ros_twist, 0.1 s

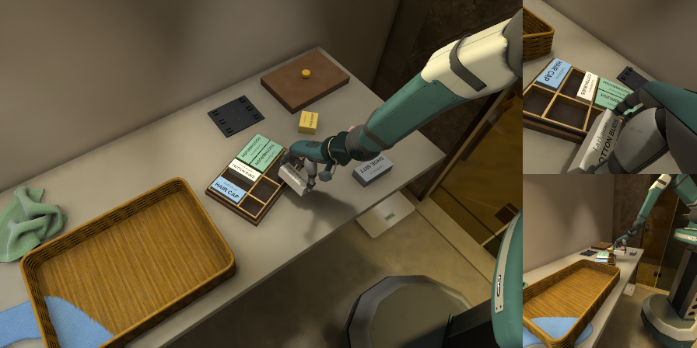R 603 -19 905, 10 21 -97, 93 -37 1, 59, tips 15 -4 125, 15 96 125, 6 44 66. Base. Camera 433 478 1704, 26 -48 -84, -88 -48 0

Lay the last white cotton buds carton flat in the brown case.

twist: {linear: {x: 0.256, y: 0.095, z: 0.017}, angular: {x: -0.22, y: 0.06, z: 0.48}}
gripper: {position: 0.044}
thumb: {thumb_x: 0.000, thumb_y: 0.000, thumb_z: 0.000}
index: {index_x: 0.000, index_y: 0.000, index_z: 0.000}
middle: {middle_x: 0.000, middle_y: 0.000, middle_z: 0.000}
cmd_vel: {linear: {x: 0.000, y: 0.000}, angular: {z: 0.00}}
